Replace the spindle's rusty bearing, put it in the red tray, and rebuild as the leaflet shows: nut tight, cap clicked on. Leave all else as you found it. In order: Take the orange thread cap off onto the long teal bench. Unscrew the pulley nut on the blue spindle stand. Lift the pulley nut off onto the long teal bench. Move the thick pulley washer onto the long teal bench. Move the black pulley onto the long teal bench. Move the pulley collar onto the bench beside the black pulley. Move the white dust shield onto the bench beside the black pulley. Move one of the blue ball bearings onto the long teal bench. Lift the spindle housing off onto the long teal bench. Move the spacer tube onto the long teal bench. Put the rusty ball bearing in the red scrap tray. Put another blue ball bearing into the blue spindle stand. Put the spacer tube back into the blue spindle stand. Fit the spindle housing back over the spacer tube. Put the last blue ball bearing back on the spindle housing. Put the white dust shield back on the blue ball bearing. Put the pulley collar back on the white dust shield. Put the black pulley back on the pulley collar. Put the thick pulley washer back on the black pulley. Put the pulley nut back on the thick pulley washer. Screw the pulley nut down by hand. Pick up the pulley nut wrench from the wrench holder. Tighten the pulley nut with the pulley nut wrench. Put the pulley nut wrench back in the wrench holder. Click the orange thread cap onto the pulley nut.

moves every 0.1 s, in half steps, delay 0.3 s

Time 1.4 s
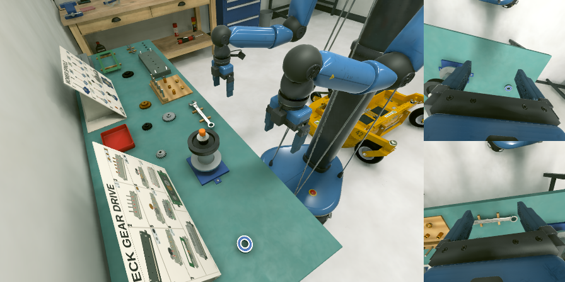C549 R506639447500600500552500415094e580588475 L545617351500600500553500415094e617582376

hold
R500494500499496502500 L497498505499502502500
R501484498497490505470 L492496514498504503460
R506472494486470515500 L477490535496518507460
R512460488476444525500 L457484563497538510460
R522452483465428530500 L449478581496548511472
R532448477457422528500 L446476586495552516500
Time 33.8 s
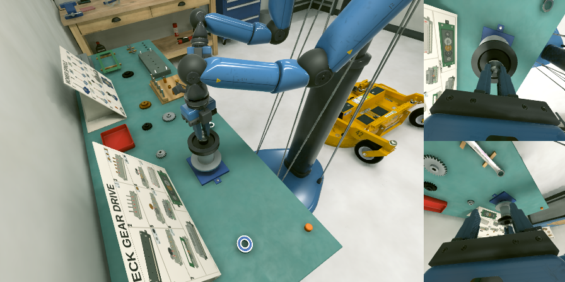C549 R482619436495582443600500491064e563589474 L486625367500600500570500572018e565576375

L500500500500462500500
hold
hold
hold
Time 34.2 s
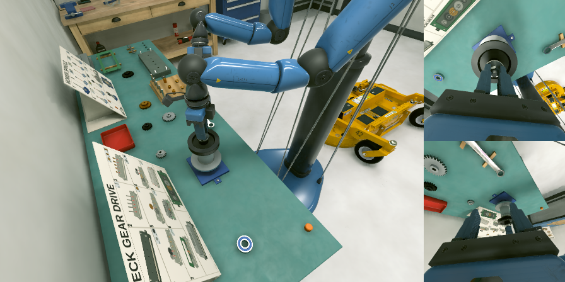C549 R482619436495582443600500491064e563589474 L486625367500600500518500598018e565576375

hold
hold
L502498501
hold
hold
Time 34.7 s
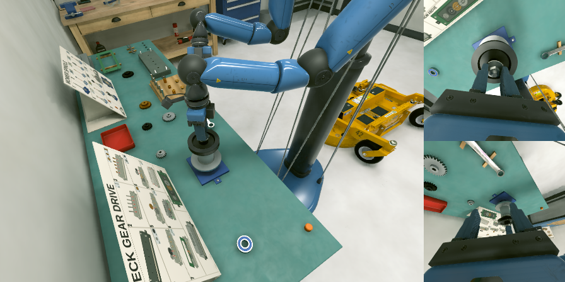C549 R482619436495582443600500491064e563589474 L486625367500600500516500599028e565576375

L500500500
L500500500500504500500
L500500500500526500500
L500498500500552500500
L500498500500578500500
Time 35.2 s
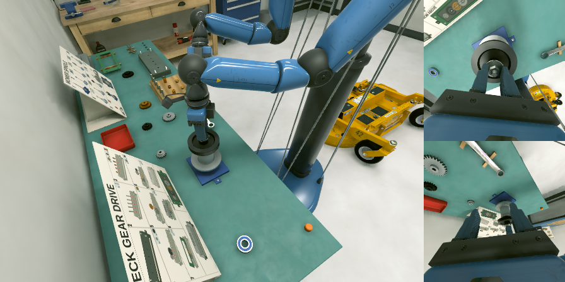C549 R482619436495582443600500491064e563589474 L486625367500600500517500598028e565576375

L500500500500596500500
L500500500500602500500
L500500500500602500500
L500500500500602500500
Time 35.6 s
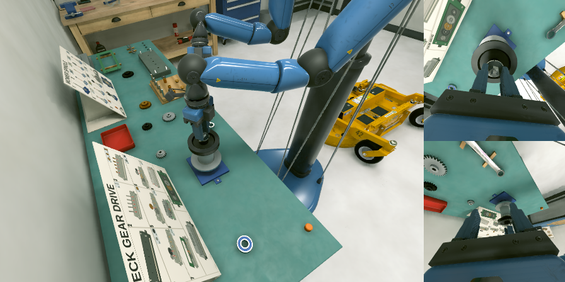C549 R482619436495582443600500491064e563589474 L486625367500600500567500574028e565576375

L502500501500604500500
L502498501500604500500
L500498500500602500500
L500500500500602500500
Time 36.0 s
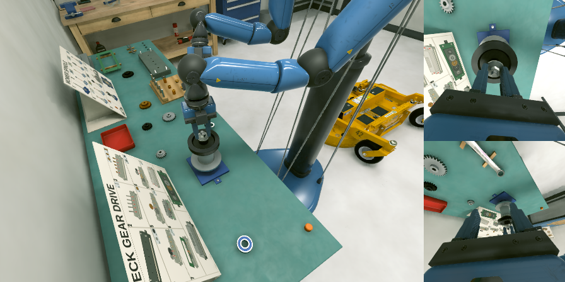C549 R482619436495582443600500491064e563589474 L486625367500600500600500504028e565576375

L501500498500604500500
L501500498500604500500
L500500500500602500500
L500500500500602500500
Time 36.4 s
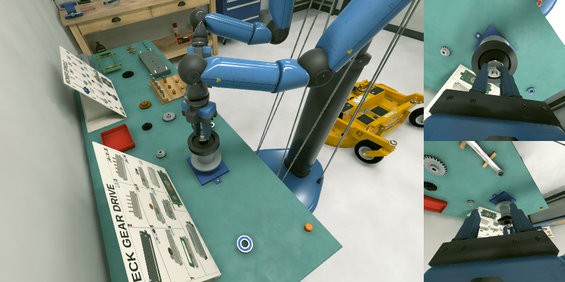C549 R482619436495582443600500491064e563589474 L486625367500600500573500432028e565576375

L500498500500604500500
L500498500500604500500
L500500500500602500500
L502500501500602500500
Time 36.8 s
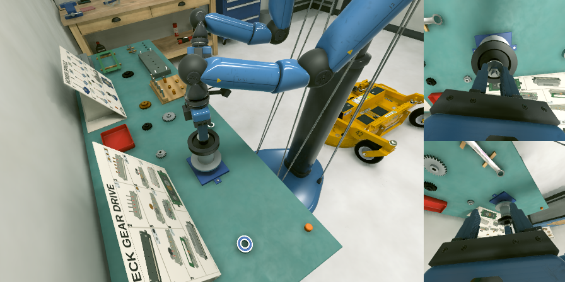C549 R482619436495582443600500491064e563589474 L486625367500600500503500400028e565576375

L502500501500602500500
L500500500498604499500
L500498500498604499500
L500498500500602500500
